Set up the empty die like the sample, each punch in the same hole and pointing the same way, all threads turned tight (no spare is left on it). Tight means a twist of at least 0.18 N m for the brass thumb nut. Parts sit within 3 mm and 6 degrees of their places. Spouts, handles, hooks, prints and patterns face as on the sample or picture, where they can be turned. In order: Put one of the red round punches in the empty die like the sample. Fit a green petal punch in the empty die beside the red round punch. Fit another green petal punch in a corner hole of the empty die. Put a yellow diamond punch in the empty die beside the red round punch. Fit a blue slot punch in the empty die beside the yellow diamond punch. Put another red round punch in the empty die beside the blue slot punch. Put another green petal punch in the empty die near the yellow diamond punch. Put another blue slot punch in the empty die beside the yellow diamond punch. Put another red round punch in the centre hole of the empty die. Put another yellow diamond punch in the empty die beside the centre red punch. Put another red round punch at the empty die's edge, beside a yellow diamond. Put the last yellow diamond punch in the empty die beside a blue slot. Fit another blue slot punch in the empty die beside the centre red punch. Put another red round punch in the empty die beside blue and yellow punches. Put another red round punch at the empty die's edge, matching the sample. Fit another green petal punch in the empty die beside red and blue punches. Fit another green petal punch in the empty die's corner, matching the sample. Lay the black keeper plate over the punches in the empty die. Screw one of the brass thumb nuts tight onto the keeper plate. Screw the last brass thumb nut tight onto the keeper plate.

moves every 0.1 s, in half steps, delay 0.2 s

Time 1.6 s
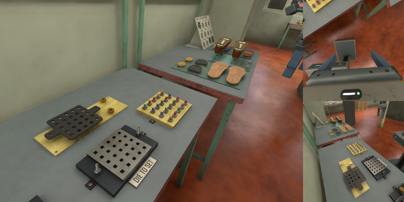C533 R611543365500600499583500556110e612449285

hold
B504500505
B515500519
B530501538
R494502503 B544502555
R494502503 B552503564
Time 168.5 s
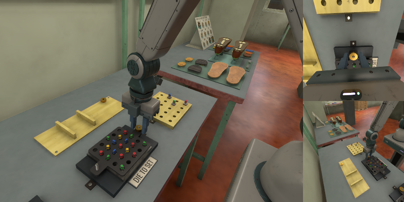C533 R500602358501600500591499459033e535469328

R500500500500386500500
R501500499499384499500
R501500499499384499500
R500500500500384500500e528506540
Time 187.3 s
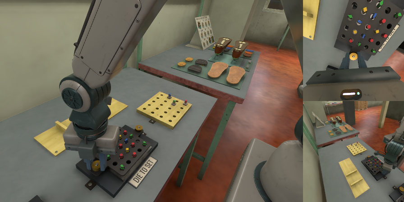C533 R475601320501600500599499484023e524471304

R501500499500614500500
R501500499500594500500
R501500499500570500500
R501500499500538500500
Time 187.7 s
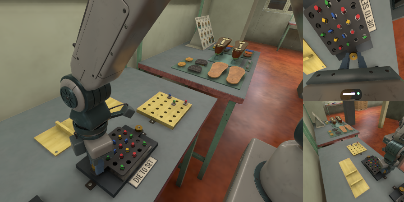C533 R475601320500600500554500416023e522473294

hold
hold
R501500499500500500510
hold
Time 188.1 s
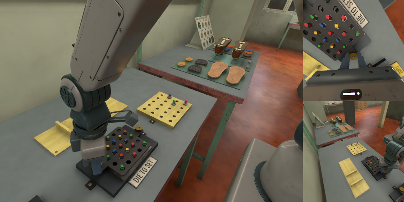C533 R475601320500600500532500405023e521474291

hold
hold
R499500501499494501500
R500500500500474500500
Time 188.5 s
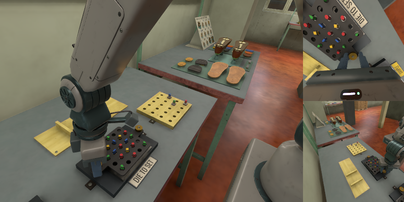C533 R475601319500600500532500405033e521474291

R501500501500450500500
R500500500500418500500
R501500501500394500500
R499500501500382500500
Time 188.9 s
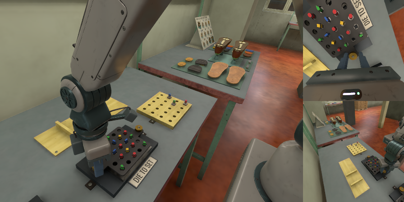C533 R475601319500600500555500416033e522473293

R500500500500380500500
R500500500500380500500
R501500501500380500500
R500500500500380500500
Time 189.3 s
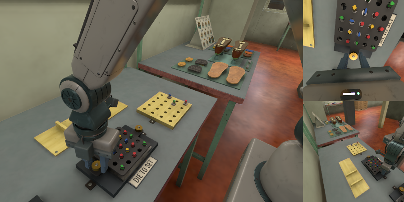C533 R475601320500600500599500486033e523472301

R500500500500380500500
R500498500500382500500
R500498500500382500500
R500500500500380500500
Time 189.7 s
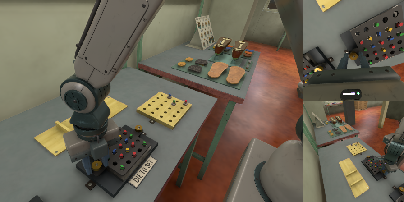C533 R475601320500600501574499567033e525471310

R500502500500380500500
R500500500500380500500
R500500500500380500500
R501500501500380500500
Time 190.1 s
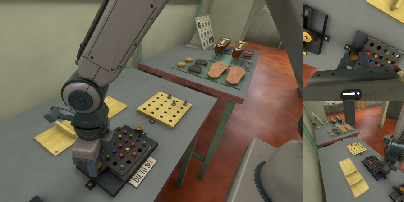C533 R475601320500600501497499600033e526472319

R501500501500380500500e509512552
R500500500500380500500
R500500500500382500500
R500500500500382500500
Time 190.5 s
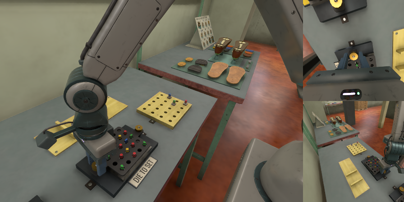C533 R475601320501600501421500561033e528474328

R500500500500380500500
R500500500500380500500
R500500500500380500500
R500500500500380500500
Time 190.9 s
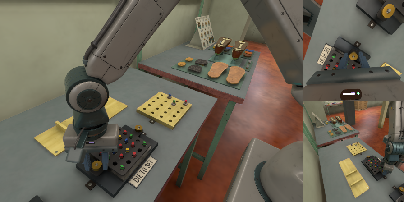C533 R475602320501600501402501479033e530477338

R501500501499380501500
R503500500499380501500
R501500499500384500500
R499500499501404501500
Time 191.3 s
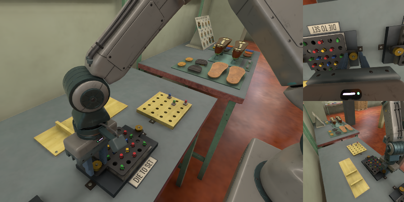C533 R475602320501600500453501412033e532482348

R500502500500430500500
R501500501500462500500
hold
hold
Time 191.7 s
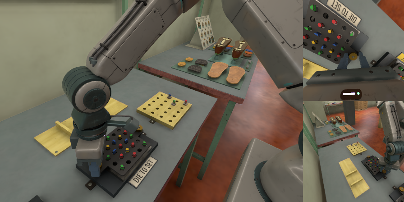C533 R475602320501600501514501401033e533487355

hold
R500500500500500500467
hold
hold
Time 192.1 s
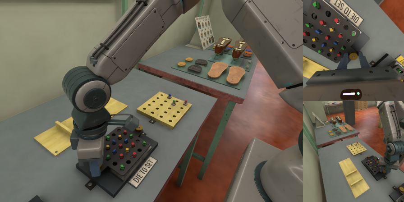C533 R475602320501600501516501401033e533488355

hold
R500500500500504500500
R500500500500524500500
R500500500500550500500
R501500499500582500500
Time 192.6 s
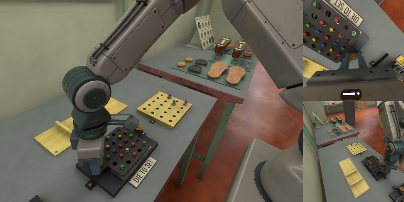C533 R475602320501600501515501401024e533488355

R501500499500606500500
R501500499500618500500e494476462
R501500499499620499500
R501500499499620499500
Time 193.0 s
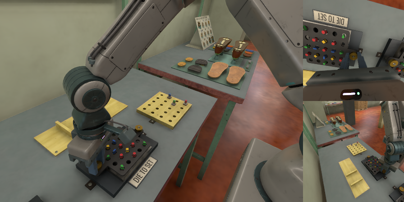C533 R475602320500600501462501408023e532483349

R501500499500620500500
R501500499500620500500
R501500499500620500500
R501500499500620500500
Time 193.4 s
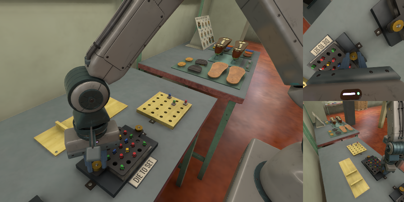C533 R475602320500600501405501470023e531478341

R501500499500620500500
R501500499500620500500
R501500499500620500500
R501500499500620500500
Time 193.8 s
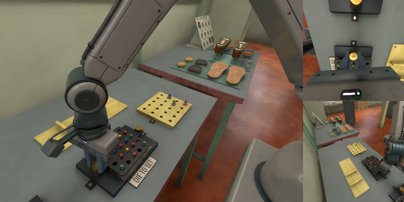C533 R475602320501600501416500554023e529474331

R501500499499620501500
R501500499499620501500
R501500499499620499500
R501500499499620499500
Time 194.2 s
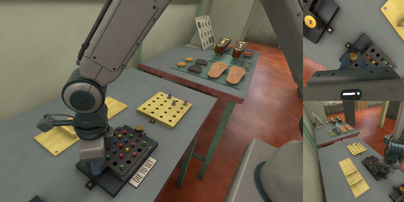C533 R475601320500600501487499599023e527472321

R501500499499620499500
R501500499500620500500
R501500499500620500500
R501500499500620500500
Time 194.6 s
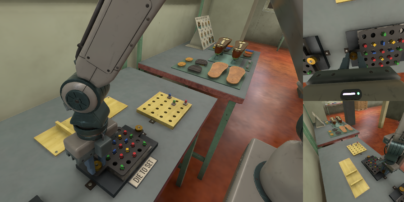C533 R475601320500600500568499574023e525471312

R501500499500620500500
R501500499500620500500
R501500499499620501500
R501500499499620501500
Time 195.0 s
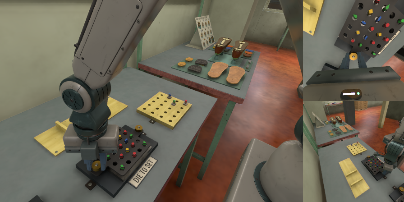C533 R475601320501600500600500495023e524472303

R501500499500616500500e493506466
R501500499500594500500
R501500499500568500500
R501500499500538500500
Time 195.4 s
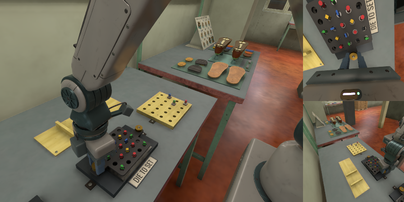C533 R475601320500600500561500421023e522473295

hold
hold
R501500499500498500510
hold
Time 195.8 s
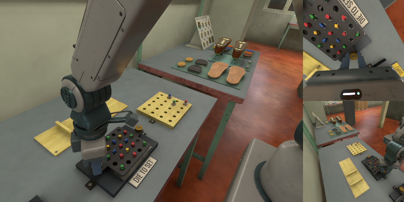C533 R475601320500600500532500405023e521474292

R500500500
hold
R500500500500496500500
R500500500500476500500
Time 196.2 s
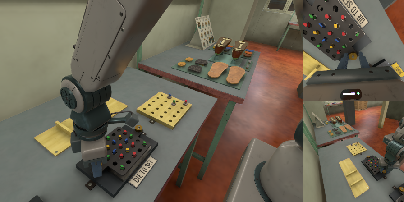C533 R475601319500600500533500406033e521474292

R501500501500450500500
R500500503500418500500
R500500500500394500500
R500500500500384500500
